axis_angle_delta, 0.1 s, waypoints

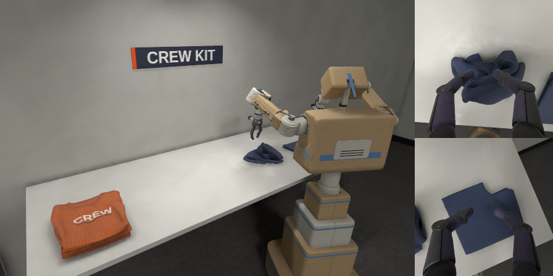R 539 -142 1001, 42 0 -91, 0 -100 0, 39, tips 0 -28 146, 0 27 147. L 483 303 944, 6 3 -100, 57 -82 1, 34, tips 0 25 146, 0 -25 147. Base. Camera -1187 874 1633, 92 -12 -37, -13 -99 1

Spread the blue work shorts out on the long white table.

right position: 0.0 -0.1 0.0; rotation: 0.97 0.22 -0.02 0.7; gripper: 3.8; index: 0.0 0.0 0.0
left position: 0.5 2.2 -4.6; rotation: -0.38 0.74 0.56 3.4; gripper: 3.5; thumb: 0.0 0.0 0.0; index: 0.0 0.0 0.0
base: 0.0 0.0 0.0
